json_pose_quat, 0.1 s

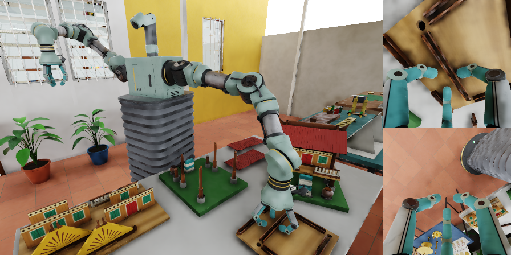R 375 -362 440, 0 0 -100, 0 100 0, 29, tips 0 -23 147, 20 11 147, -20 11 147. L 267 729 29, 0 0 -100, 28 96 0, 41, tips 0 29 133, 25 -14 133, -25 -14 132. Base. Camera 798 789 530, -77 -54 -33, -57 82 -2
{"right": {"position": [0.375, -0.362, 0.440], "rotation": [0.000, -0.001, -1.000, 0.000], "gripper": 0.029, "thumb": [0.000, -0.023, 0.147], "index": [0.020, 0.011, 0.147], "middle": [-0.020, 0.011, 0.147]}, "left": {"position": [0.267, 0.729, 0.029], "rotation": [0.001, -0.143, -0.990, -0.002], "gripper": 0.041, "thumb": [0.000, 0.029, 0.133], "index": [0.025, -0.014, 0.133], "middle": [-0.025, -0.014, 0.132]}, "base": [0.000, 0.000, 0.000]}

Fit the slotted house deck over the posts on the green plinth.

{"right": {"gripper": 0.030}, "left": {"position": [0.268, 0.729, 0.022], "index": [0.024, -0.014, 0.133], "middle": [-0.024, -0.015, 0.132]}}
